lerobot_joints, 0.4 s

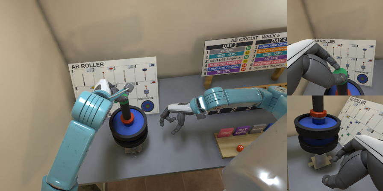R joints 58 44 -57 127 52 -62 71, 440 -42 973, -14 56 -82, 97 25 1, 25, tips 16 19 124, 15 74 126, 7 43 74. L joints 85 34 -42 110 64 -90 75, 533 90 1181, 5 -55 -83, -100 -5 -3, 6, tips 19 -32 125, 16 -63 126, 6 -44 75. Torso joints 285. Base. Camera 140 232 1683, 54 -32 -78, -56 -83 -5
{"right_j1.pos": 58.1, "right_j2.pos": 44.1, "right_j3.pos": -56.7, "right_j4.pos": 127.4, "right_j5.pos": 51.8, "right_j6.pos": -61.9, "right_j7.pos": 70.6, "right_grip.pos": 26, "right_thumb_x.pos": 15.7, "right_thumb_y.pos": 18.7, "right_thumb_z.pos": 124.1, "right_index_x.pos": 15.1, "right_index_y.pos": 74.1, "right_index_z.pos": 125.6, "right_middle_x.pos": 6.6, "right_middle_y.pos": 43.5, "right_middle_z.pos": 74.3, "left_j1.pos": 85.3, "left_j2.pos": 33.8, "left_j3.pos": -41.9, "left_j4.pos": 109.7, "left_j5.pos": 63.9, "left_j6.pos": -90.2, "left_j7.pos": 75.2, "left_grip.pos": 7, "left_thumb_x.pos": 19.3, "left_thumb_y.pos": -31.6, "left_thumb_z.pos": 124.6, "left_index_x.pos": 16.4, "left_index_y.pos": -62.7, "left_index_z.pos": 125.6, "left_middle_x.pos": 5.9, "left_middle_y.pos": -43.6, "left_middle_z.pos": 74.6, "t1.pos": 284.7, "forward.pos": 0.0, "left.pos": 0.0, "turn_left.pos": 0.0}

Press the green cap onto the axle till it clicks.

{"right_j1.pos": 58.3, "right_j2.pos": 44.1, "right_j3.pos": -56.6, "right_j4.pos": 127.5, "right_j5.pos": 51.9, "right_j6.pos": -62.2, "right_j7.pos": 70.8, "right_grip.pos": 26, "right_thumb_x.pos": 16.3, "right_thumb_y.pos": 18.5, "right_thumb_z.pos": 124.1, "right_index_x.pos": 15.0, "right_index_y.pos": 73.9, "right_index_z.pos": 125.6, "right_middle_x.pos": 6.6, "right_middle_y.pos": 43.6, "right_middle_z.pos": 73.7, "left_j1.pos": 86.8, "left_j2.pos": 32.6, "left_j3.pos": -42.4, "left_j4.pos": 108.3, "left_j5.pos": 64.8, "left_j6.pos": -92.3, "left_j7.pos": 75.3, "left_grip.pos": 0, "left_thumb_x.pos": 16.2, "left_thumb_y.pos": -44.0, "left_thumb_z.pos": 120.5, "left_index_x.pos": 17.3, "left_index_y.pos": -50.1, "left_index_z.pos": 122.1, "left_middle_x.pos": 5.9, "left_middle_y.pos": -43.7, "left_middle_z.pos": 69.7, "t1.pos": 283.9, "forward.pos": 0.0, "left.pos": -0.1, "turn_left.pos": 0.0}
